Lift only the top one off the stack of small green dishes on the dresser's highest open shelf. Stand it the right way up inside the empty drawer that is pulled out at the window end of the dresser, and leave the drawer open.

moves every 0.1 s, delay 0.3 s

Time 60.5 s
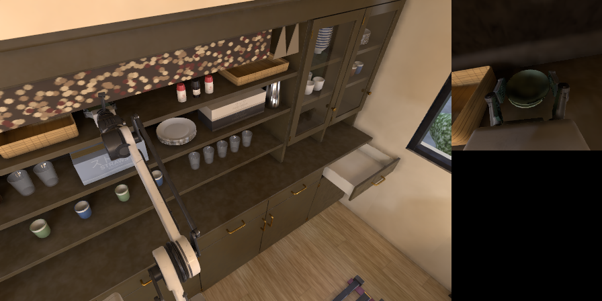C541 R369646491448516584585500553089e467671335

R522492467
R529494457498500499500
R535497449496500497500
R538500443493500496500
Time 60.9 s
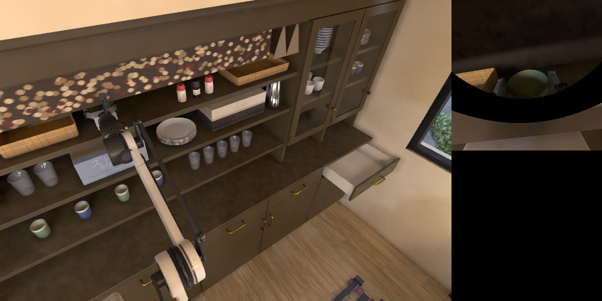C541 R372643485447510584585500553089e473664326

R540504440492499495500
R540509439491499494500
R540514439490500493500
R540521441490500493500
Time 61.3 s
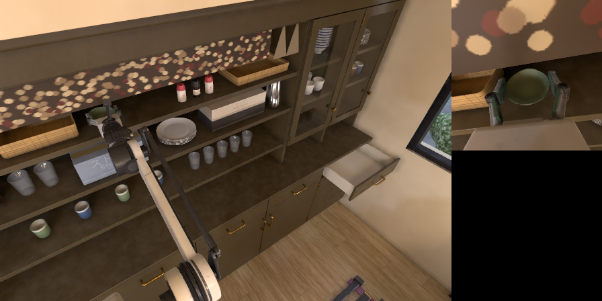C541 R383642468448515584585500553089e484653307

R539528444491501494500
R540538451492502495500
R541545460493505496500
R542552470494508497500
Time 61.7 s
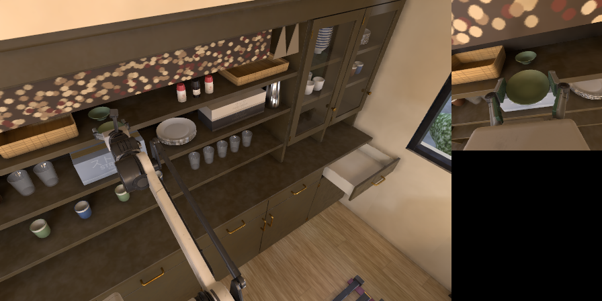C541 R395647448449526582585500553089e496648288

R543557479495511497500
R544560487495513497500
R544561492496515498500
R544561496496516498500
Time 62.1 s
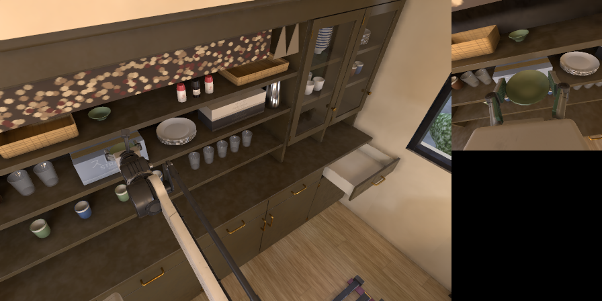C541 R408662435454534582587500549089e505647274

R544561498497517499500
R544561500497517499500
R544561501497517499500
R543562502497517498500
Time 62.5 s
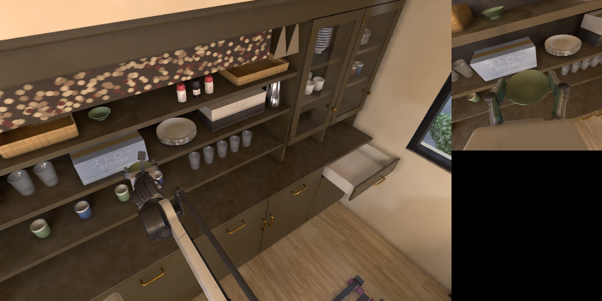C541 R422682432468538587594500534089e509648268

R543562501497517499500
R542562501497517499500
R543562500497517499500
R543562500497517499500
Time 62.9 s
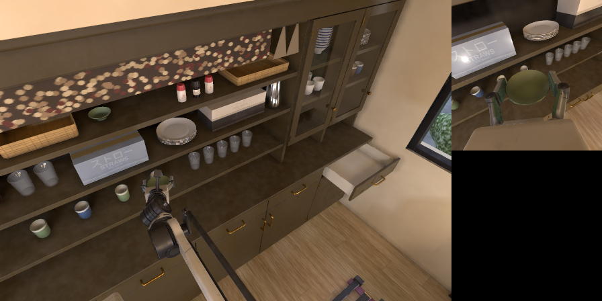C541 R437702432485540590599500516089e508648269

R543562500497517500500
R543561500496517500500
R543561500496518500500
R543561501496518500500
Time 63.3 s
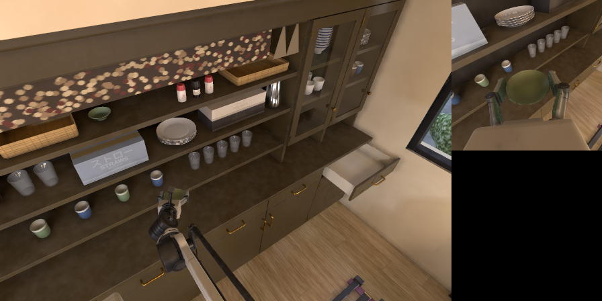C541 R450722432502542591600500498089e505647275

R543562502497518500500
R543562503497518501500
R543562503497518501500
R543562504496518501500
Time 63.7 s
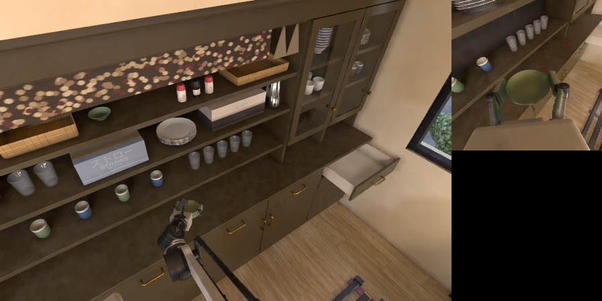C541 R465742432519545587598500478089e499648287

R542562506496518501500
R542562506496519501500
R542562507497519501500
R541560508497519501500
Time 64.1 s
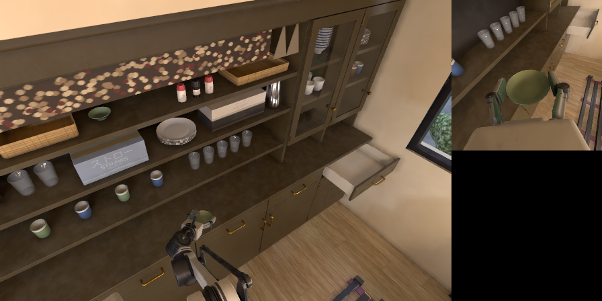C541 R479762432535547581592500460089e491652305

R538557508497518502500
R531547507497515502500
R523536505498511501500
R514521503498507501500
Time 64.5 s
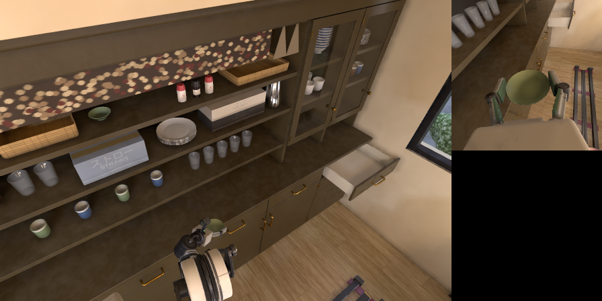C541 R492782434551549571581500442089e485661326

R507511501499504500500
hold
hold
hold
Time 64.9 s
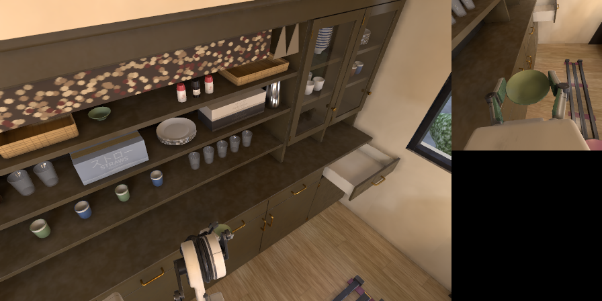C541 R500794436558551563574500432089e484666336

hold
B501499500
B502497500
B505493500
B509489500
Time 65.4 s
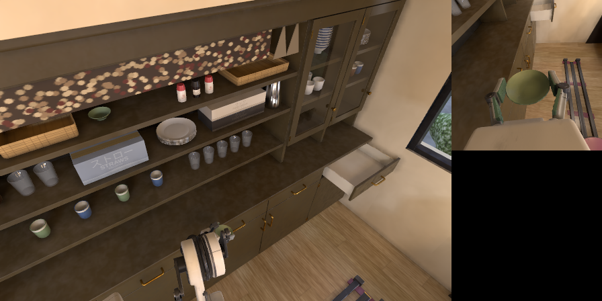C541 R500794436559551562573500432089e484667337

B512485500
B514482500
B517479500
B520475500
